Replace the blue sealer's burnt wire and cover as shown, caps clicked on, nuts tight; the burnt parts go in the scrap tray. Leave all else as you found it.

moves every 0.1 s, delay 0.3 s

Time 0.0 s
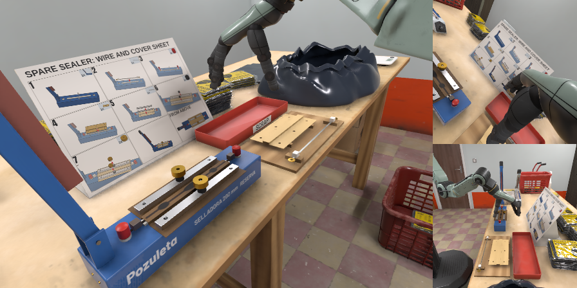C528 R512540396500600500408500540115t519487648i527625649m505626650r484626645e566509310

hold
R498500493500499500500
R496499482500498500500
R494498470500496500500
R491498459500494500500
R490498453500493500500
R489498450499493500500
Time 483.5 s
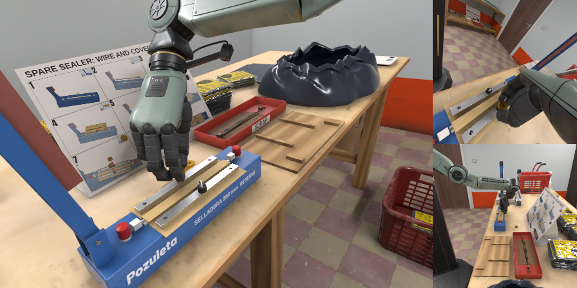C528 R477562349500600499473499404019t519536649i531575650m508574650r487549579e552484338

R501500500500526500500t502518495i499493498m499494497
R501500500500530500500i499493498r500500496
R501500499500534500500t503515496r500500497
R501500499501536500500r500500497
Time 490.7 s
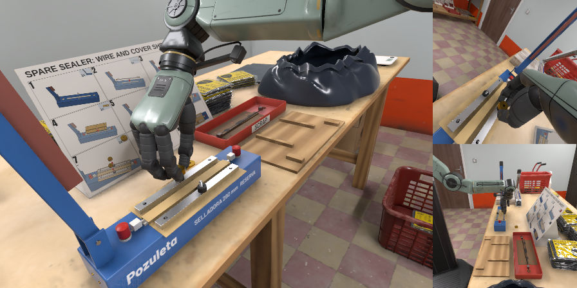C528 R478562349501600500446500416016t518538648i531572650m508573649r487549576e561493334

R500500500500536500500r500501497
R500500500500535500500
R500500500501532500500r500501497
R500500500501531500500
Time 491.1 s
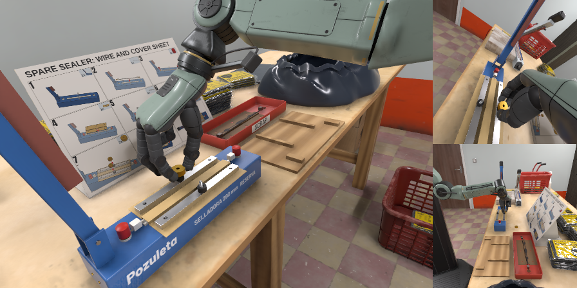C528 R478562349500600500411500455016t518537648i531572650m508573649r487549572e575505325

R500500500501531501500
R500500500501530501500m500495498r500502499
R500500500500529500500
R500500500500529500500
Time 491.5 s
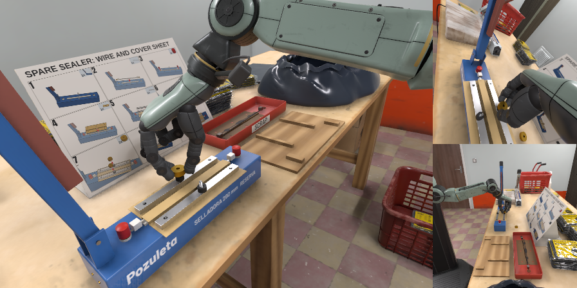C528 R478562348501600500400501503016t519537648i531572650m508573649r487550568e584512316

R500500500500529500500
R500500500500529500500
R500500500501530499500
R500500500501531499500
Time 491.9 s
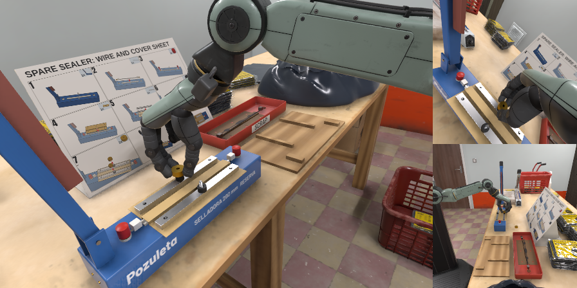C528 R478562348500600499411500546016t519537648i531572650m508573649r487552568e587514310

R500500500500531500500
R500500500500533500500
R500500500500535499500
R500500500500536499500
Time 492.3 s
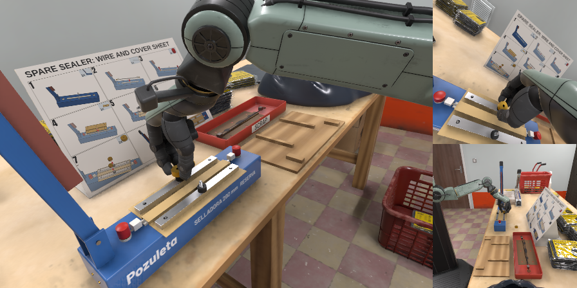C528 R478562348500600500442500581016t518537648i531572650m508573649r487552568e583513307

R500500500500535499500
R500500500500529499500
R500500500500516499500
Rt504514496m500496498
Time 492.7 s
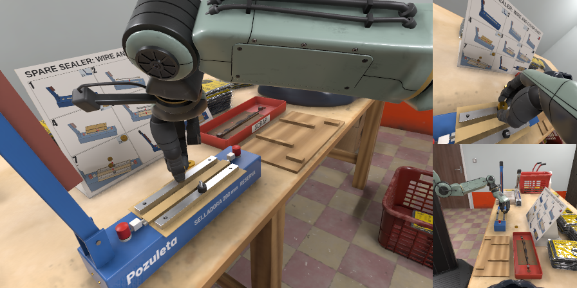C528 R477562348499600500491500600016t518537648i531572650m508573649r487552568e572508306

hold
hold
R500500500500499500500t502508498i499496498m500497499
R500500500500495500500t500501500i500499500m500499500
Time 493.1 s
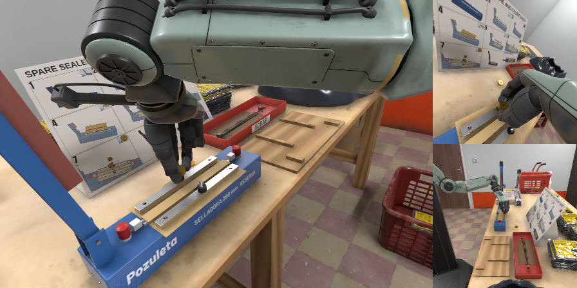C528 R477562348500600500512500599016t518537648i531571650m508573649r487552568e564503306

R500500500500484500500t500499500i500501500m500501500
R501500500500472500500
R501500500499466500500t500499500i500501500m500501500
R501500500499464500500i500501500m500501500
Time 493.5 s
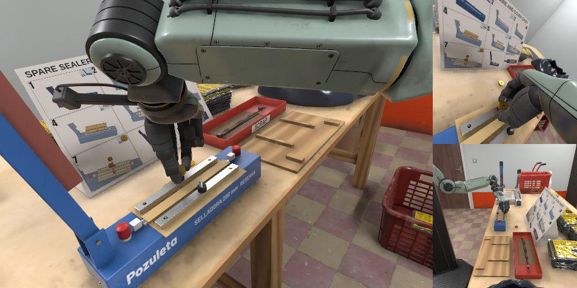C528 R477562348500600500505500600018t518536649i531572650m508573650r487552568e565503305

R500500500500465501500t500496500i500503500m500504500
R500501500500467501500i499503500
R500501500500469501500t500498500
R500500500500470501500t500501500i500504500r500498505
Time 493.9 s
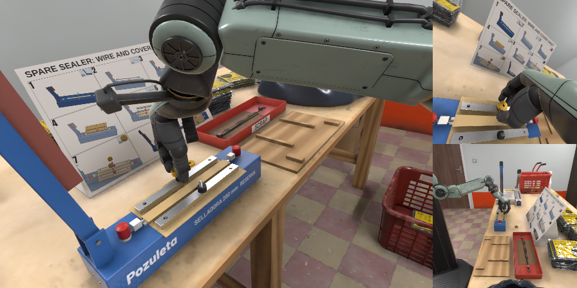C528 R478562348501600500455501589021t518535649i531575651m508575650r487552568e577510306

R501500500499470501500t501501500i500502499m500501500r500497508
R500500501499471501500r500497508
R500500501499471500500r500499506
R500500500499471500500r500499504
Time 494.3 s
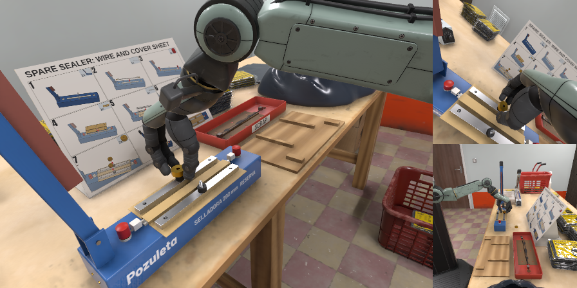C528 R477562348501600501419500559027t518532649i531579650m508578650r487551570e585513308

R501500500499471500500r500500503
R501500500499471500500
R500500500499470501500r500500501
R500501500499469500500
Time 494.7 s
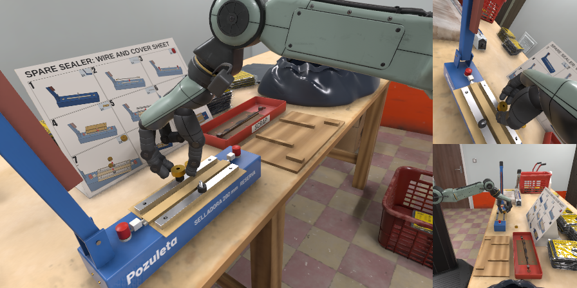C528 R478562348501600500402500519027t519533649i531579650m508579650r487548578e586513312

R500500501499468500500
R499499501499466500500
R499499500499464499500
R500499500499465499500
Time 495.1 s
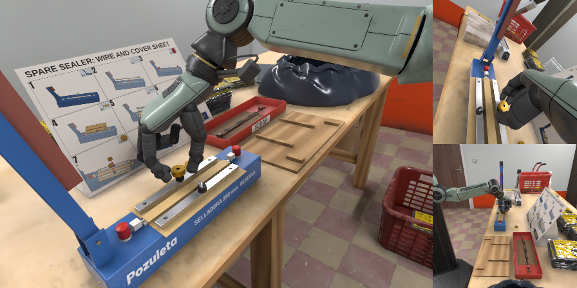C528 R478562348500600501404500472027t519533649i531579650m508579650r487548580e581510319

R500500500499466499500
R500500500499467499500
R500498499499471500500
R500499500500475500500
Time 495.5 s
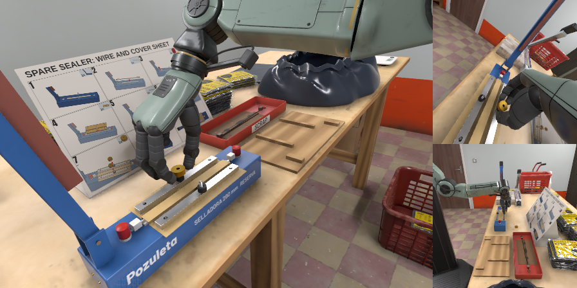C528 R477562349500600500431500427027t519533649i531579650m508579650r487548580e570502328

R500499500500478499500
R500499499500485499500
R500499499
R501500500500499500500
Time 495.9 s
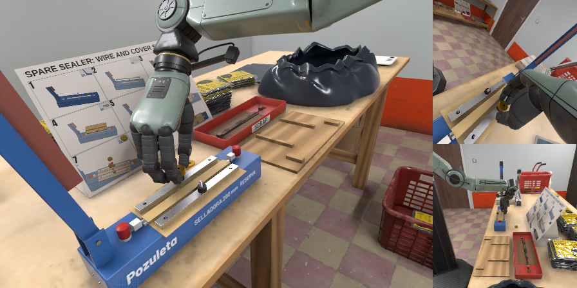C528 R477562349500600500468500405027t519533649i531579650m508579650r487548580e556488336

hold
Rt500501500i500501500
R501499500t500504500i500497500m500496500
R501499500500502500500t500505500
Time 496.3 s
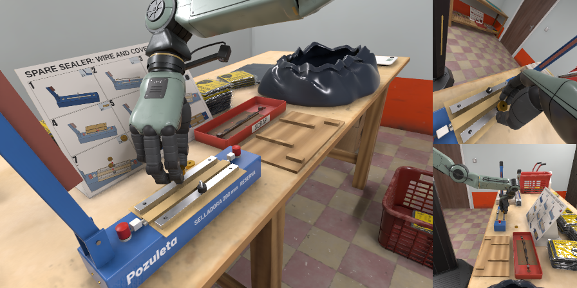C528 R477562348500600500477500403027t519533649i531579650m508579650r487548580e551482338

Rt500505500m500496500
R501500500500502500500t500504500i500496500m500495500
R500500500500503500500t501499500
R500500500500503500500i500496500m500501500
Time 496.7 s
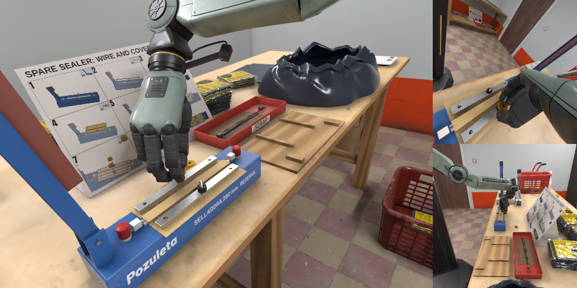C528 R477562349500600500475500403021t519536649i531577650m508576650r487548580e552483338

R500500500500509500500t501506499i500500499m500498499
R500500500500519500500t501513497i499498499m500496498r500500497
R501500500500525500500t502517495i499495498m500493497r500500496
R501500499500529500500i499493498
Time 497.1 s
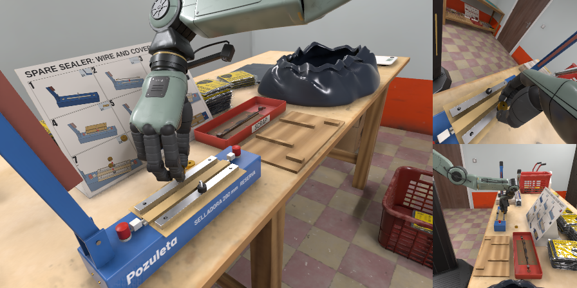C528 R477562349500600500471500404020t519535649i531574650m508574650r487548580e553485337

R500500499500533500500m499493497r500500497
R500500499500535500500r500500497
R501500499500536501500r500500497
R500500499501536501500r500501497
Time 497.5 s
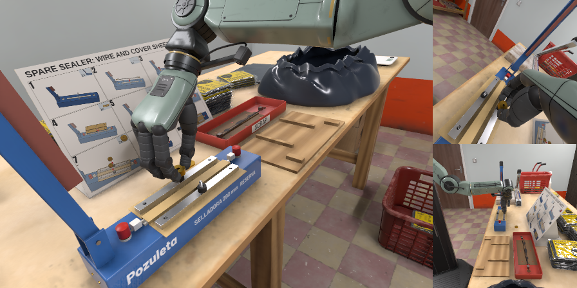C528 R478562349501600500436500424016t519539648i531575649m509573649r487548576e564497332

R500500499501535500500t502514496r500501497
R500500499501533500500
R500500499501532501500r500501497
R500500499501531501500
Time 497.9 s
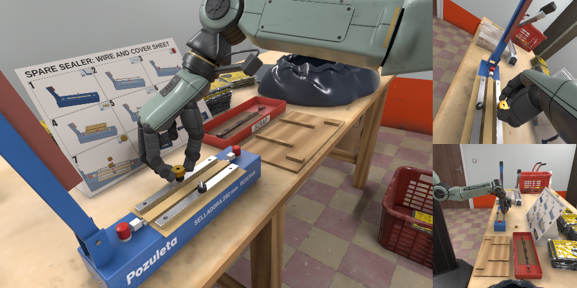C528 R478562349501600500405500468016t519539648i531575649m508573649r487549572e578508322

R500500499500530500500
R499500500500529500500r500501498
R499500500501529500500
R500500499501529500500
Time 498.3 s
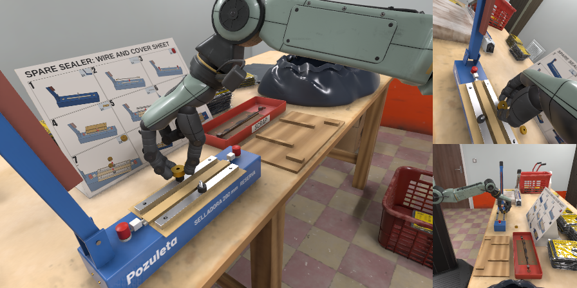C528 R478562348500600500401500516016t519539648i531575649m508573649r487550569e586513314

R499500500501530500500
R499500500501530499500
R499500500501531499500
R499500500501532499500
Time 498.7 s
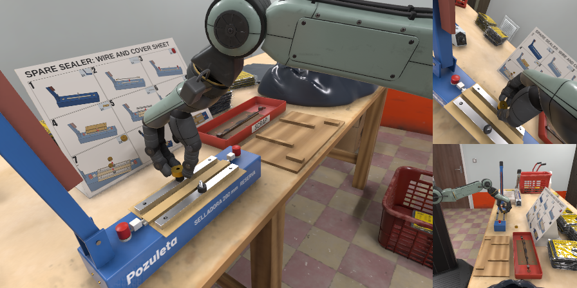C528 R478562348500600499418500557016t519539648i531575649m508573649r487551567e587514309

R499500500501534500500
R499500500501535500500
R499500500500536499500
R499500500500535499500
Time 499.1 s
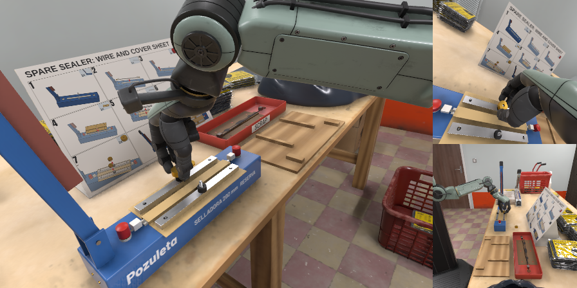C528 R478562348500600500453500588016t519538648i531575649m508573649r487551567e581512306

R500499501500528499500
R500499501500514499500
hold
hold
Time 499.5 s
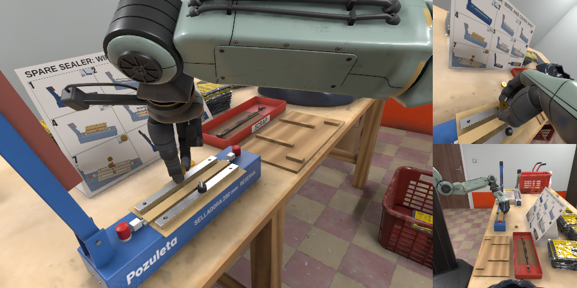C528 R478562348499600500504500600016t519538648i531575649m508573649r487551567e568506305

R500500501500500499500
hold
hold
R500499501500499500500t502508498i499496499m500497499
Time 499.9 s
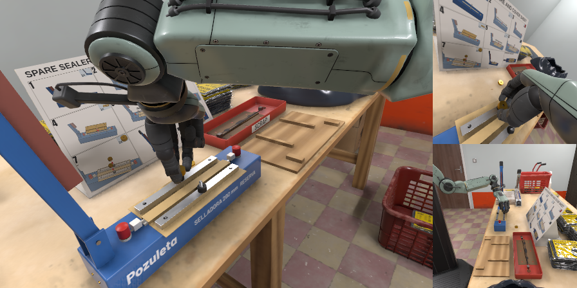C528 R478562348500600500511500599016t519538648i531574649m508572649r487551567e564503306

R500500501500496500500t500501500i500499500m500499500
R500500501500484500500t500499500i500501500m500501500
R500500500500472500500
R501500500500466500500t500500499i500502500m500502500
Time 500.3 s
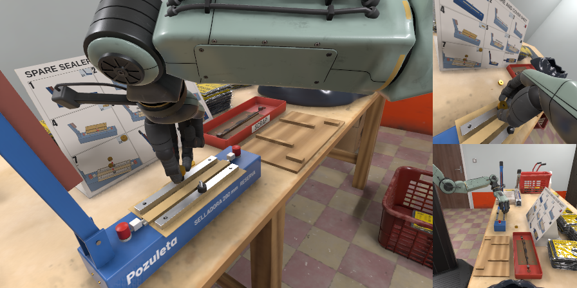C528 R478562348500600500509500600017t519538648i531575649m508573649r487551567e564503306

R501500500500465500500t500499500
R500500500500465501500t500498500i500503500m500504500
R500500501500467501500t499498500i500501500
R500500500500469501500m500502500
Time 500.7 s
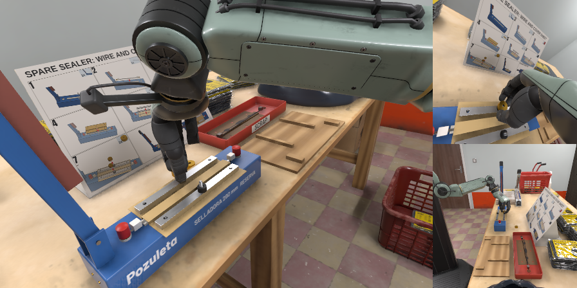C528 R478562348501600500468500595021t519536648i531576649m508574649r487551567e574509306

R500500500499470501500t500499500m500501500r500499504
R501501500499470501500i500501500m500501500r500497507
R500500500499471501500m500502500r500497508
R500500500500471500500r500499507
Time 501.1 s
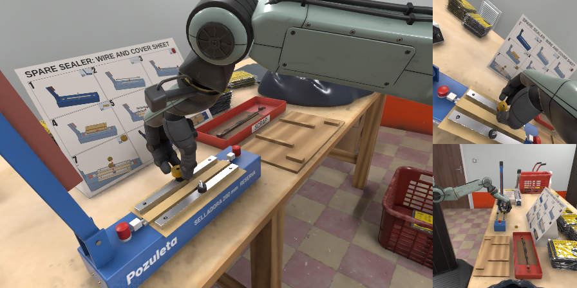C528 R478562348501600500427500568025t518534648i531578649m508578649r487551567e584513307

R500500500500471500500r500500505
R500500500499472500500i500501500r500500504
R500500501499471500500
R500500501499470500500r500500501
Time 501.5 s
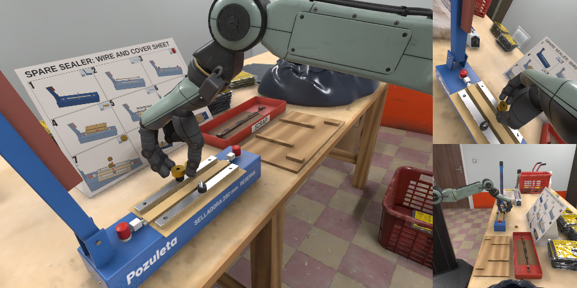C528 R478562348501600501404500529027t519533649i531579649m508579649r487548577e587514311

R500501500499469500500
R500500500499468500500t501500500
R500499500499466499500
R500499500499464499500
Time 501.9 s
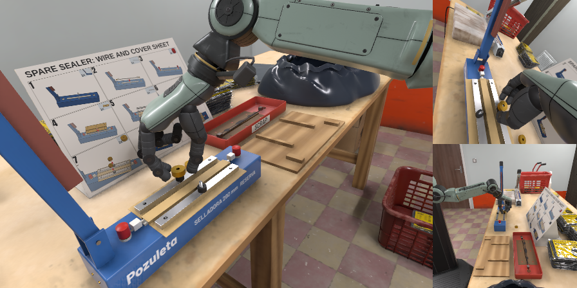C528 R478562349500600501401500485027t519533649i531579649m508579649r487548579e583511317

R500500500499464499500
R500500500499466499500
R500499500499467499500
R500499499499471499500
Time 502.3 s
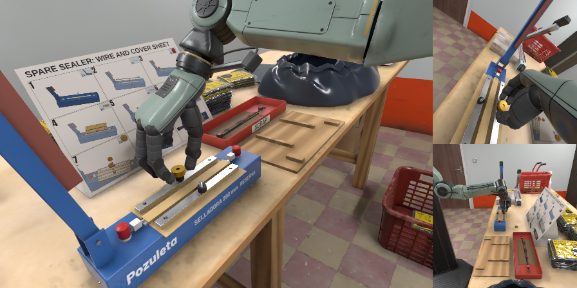C528 R478562349500600501422500437027t519533649i531579649m508579649r487548579e573505326

R500499499499475499500
R500499500500478500500
R500498500500485500500
hold
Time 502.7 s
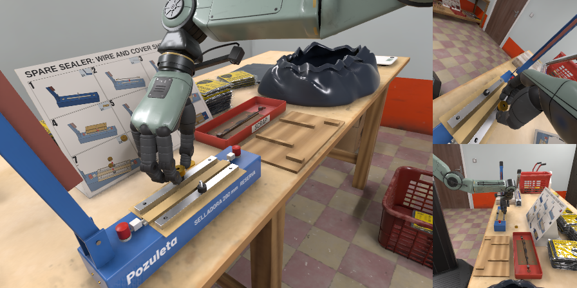C528 R477562349500600500460500409027t520533649i531579649m508579649r487548579e559492334

hold
R501500500500500500500
R500500500
hold
